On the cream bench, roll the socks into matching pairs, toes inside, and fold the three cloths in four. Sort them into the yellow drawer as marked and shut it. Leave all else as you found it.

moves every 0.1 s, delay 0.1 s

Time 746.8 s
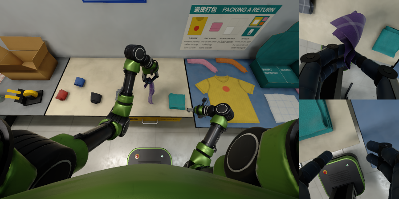C562 R581694327500596528596507474055t500464645i512536647m488536647e551654235 L504650363500600500598500521000t500506644i512494645m488493643e463643292 E500562

hold
hold
hold
hold
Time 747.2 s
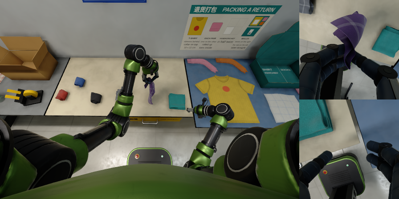C562 R581694327500596528596507474055t500464645i512536647m488536647e551654235 L504650363500600500598500521000t500506644i512494645m488493643e463643292 E500562

hold
hold
hold
hold
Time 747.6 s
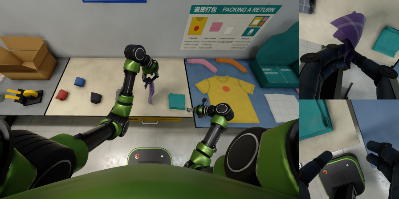C562 R581694327500596528596507474055t500464645i512536647m488536647e551654235 L504650363500600500598500521000t500506644i512494645m488493643e463643292 E500562

hold
hold
hold
hold
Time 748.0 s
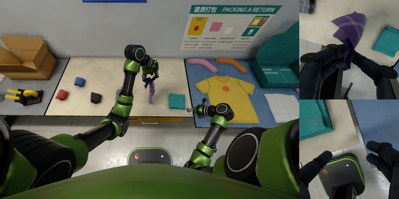C562 R581694327500596528596507474055t500464645i512536647m488536647e551654235 L504650363500600500598500521000t500506644i512494645m488493643e463643292 E500562

hold
hold
hold
hold
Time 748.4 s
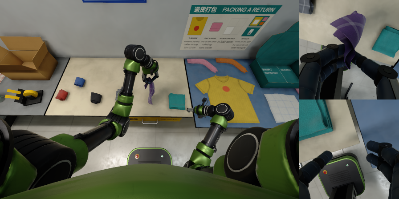C562 R581694327500596528596507474055t500464645i512536647m488536647e551654235 L504650363500600500598500521000t500506644i512494645m488493643e463643292 E500562

hold
hold
L498503499500501499500
L497507499501502498500
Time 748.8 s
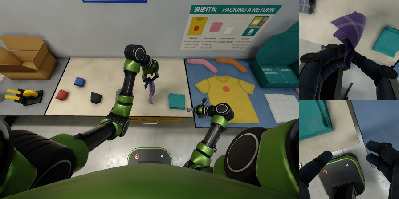C562 R581694327500596528596507474055t500464645i512536647m488536647e551654235 L504650363500600500598500521000t500506644i512494645m488493643e463643292 E500562

L495513499501504497500
L493517499501504496500
L492520499501505496500
L491521499501505495500
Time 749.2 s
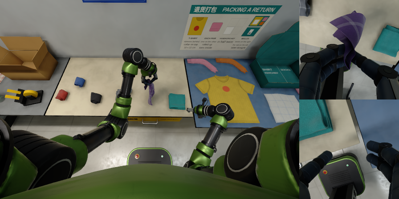C562 R581694327500596528596507474055t500464645i512536647m488536647e551654235 L503654363504600501598496517000t500506644i512494645m488493643e461644289 E500562

L490520499501504496500
L488520499501503496500
L488519498501503496500
L487519498501503496500
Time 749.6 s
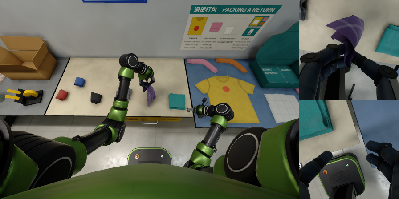C562 R581694327500596528596507474055t500464645i512536647m488536647e551654235 L500662363509600501599491512000t500506644i512494645m488493643e458646286 E500562

L487518498501502496500
L487518498500502496500
L487518498500502496500
L487518499500503496500
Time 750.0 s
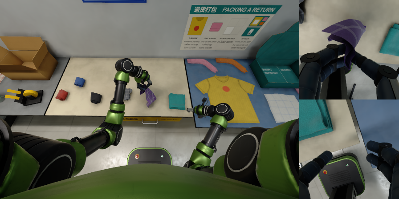C562 R581694327500596528596507474055t500464645i512536647m488536647e551654235 L496668362514599501599486509000t500506644i512494645m488493643e455648282 E500562

L487518499501502497500
L486517499501502497500
L486517498
L485517498500502498500
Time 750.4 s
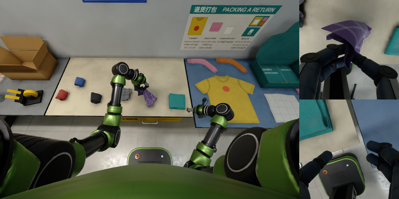C562 R581694327500596528596507474055t500464645i512536647m488536647e551654235 L491675362518598502598482506000t500506644i512494645m488493643e452650279 E500562

L485517498500501498500
L485516498500501498500
L485516498500501498500
L485516498500502498500
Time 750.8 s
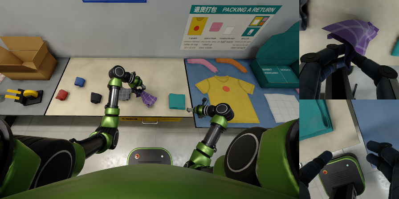C562 R581694327500596528596507474055t500464645i512536647m488536647e551654235 L486681362521598501598479505000t500506644i512494645m488493643e450650277 E500562

L484516499500502499500
L484515499500502501500
L484514499500501503500
L484514498500501504500
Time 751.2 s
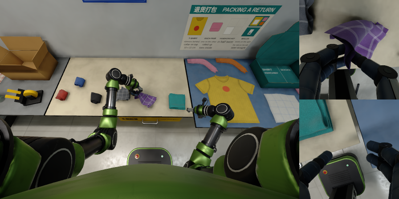C562 R581694327500596528596507474055t500464645i512536647m488536647e551654235 L480687362521598501598479503000t500506644i512494645m488493643e449651276 E500562

L486511498
L489508498500501503500
L493504499
L497502499
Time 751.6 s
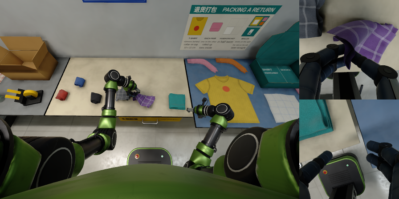C562 R581694327500596528596507474055t500464645i512536647m488536647e551654236 L476691362517598500598483502000t500506644i512494645m488493643e448651275 E500562

hold
hold
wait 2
L503494499
L506489499
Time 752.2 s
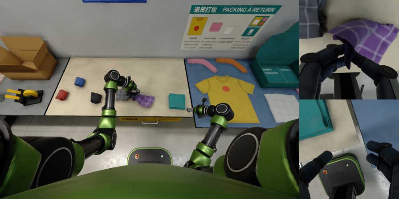C562 R581694327500596528596507474055t500464645i512536647m488536647e551654235 L475691362517599500599483502000t500506644i512494645m488493643e448651276 E500562

L510482499500501501500
L513478499
L515474499500502501500
L516474499
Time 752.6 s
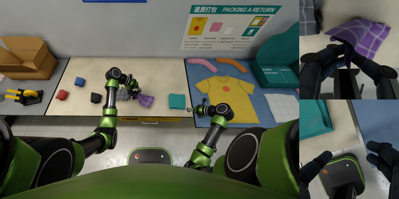C562 R581694327500596528596507474055t500464645i512536647m488536647e551654235 L479685362516599500599484501000t500506644i512494645m488493643e449651277 E500562

L516473499500502501500
L516473499500501502500
L517473499500501502500
L518475499500502501500
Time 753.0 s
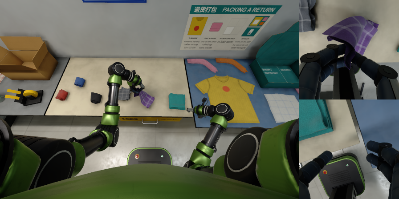C562 R581694327500596528596507474055t500464645i512536647m488536647e551654235 L485676362514599500599486499000t500506644i512494645m488493643e451650279 E500562

L519475500500502501500
L519476500500502501500
L519476500500502501500
L520476500500502501500
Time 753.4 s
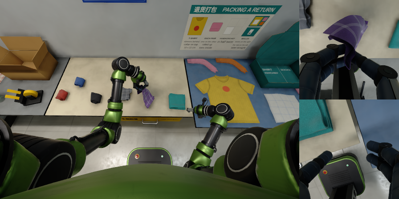C562 R581694327500596528596507474055t500464645i512536647m488536647e551654235 L491667362512599500599488497000t500506644i512494645m488493643e453648283 E500562

L520476500500502501500
L521477500500502501500
L521478500i500507496
L523480500500502500500
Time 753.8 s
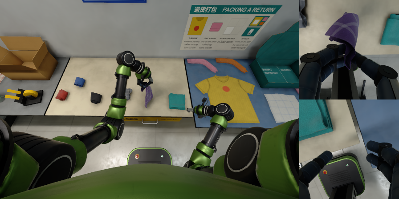C562 R581694327500596528596507474055t500464645i512536647m488536647e551654235 L499659362511599499599489494000t500506644i512494645m488493643e457645288 E500562

L525484499500502499500
L527487499500502498500i500508496
L528489499500502498500
L527489499500502498500
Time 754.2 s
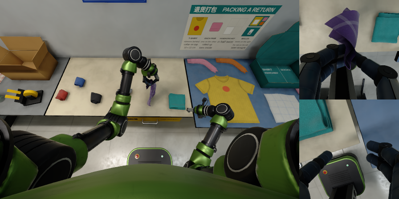C562 R581694327500596528596507474055t500464645i512536647m488536647e551654235 L508654362512599499599488492000t500506644i512494644m488493643e461643292 E500562

L523491499
L518493498500501498500
L510496498
hold
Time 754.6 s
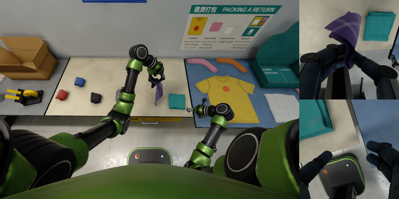C562 R581694327500596528596507474055t500464645i512536647m488536647e551654235 L516651362514599498599486490000t500506644i512494644m488493643e465641294 E500562

L500499499
hold
hold
hold
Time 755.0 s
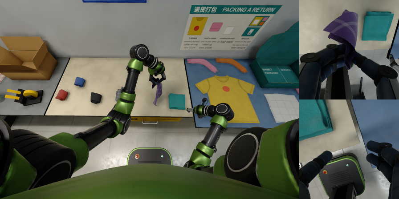C562 R581694327500596528596507474055t500464645i512536647m488536647e551654235 L516651362514599499598486490000t500506644i512494644m488493643e465641294 E500562

hold
hold
hold
hold
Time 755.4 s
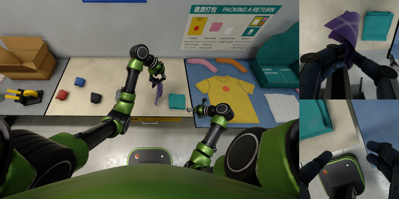C562 R581694327500596528596507474055t500464645i512536647m488536647e551654235 L516651362514599499598486490000t500506644i512494644m488493643e465641294 E500562

hold
hold
hold
hold
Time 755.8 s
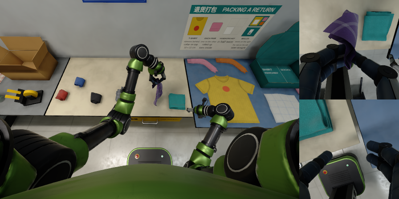C562 R581694327500596528596507474055t500464645i512536647m488536647e551654235 L516651362514599499598486490000t500506644i512494644m488493643e465641294 E500562

hold
hold
hold
hold
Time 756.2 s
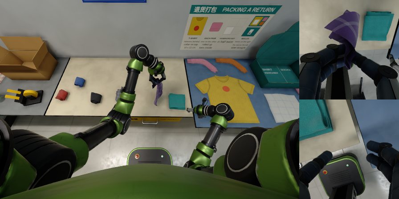C562 R581694327500596528596507474055t500464645i512536647m488536647e551654235 L516651362514599499598486490000t500506644i512494644m488493643e465641294 E500562

hold
hold
hold
hold
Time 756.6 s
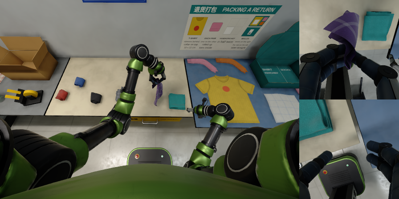C562 R581694327500596528596507474055t500464645i512536647m488536647e551654235 L516651362514599499598486490000t500506644i512494644m488493643e465641294 E500562

hold
hold
hold
hold
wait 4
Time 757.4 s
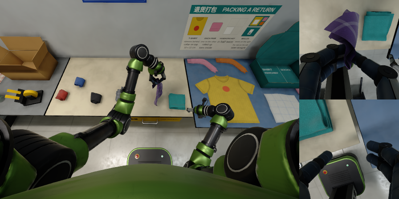C562 R581694327500596528596507474055t500464645i512536647m488536647e551654235 L516651362514599499598486490000t500506644i512494644m488493643e465641294 E500562

hold
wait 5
L495501499
L492504499500500498500
L487508500500499496500
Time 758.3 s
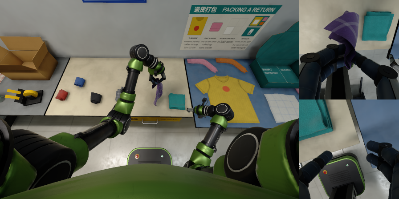C562 R581694327500596528596507474055t500464645i512536647m488536647e551654235 L516651362514599499598486490000t500506644i512494644m488493643e465641294 E500562

L484510500500498495500
L482512500500498495500
L481512501500498494500
L481511501499498494500
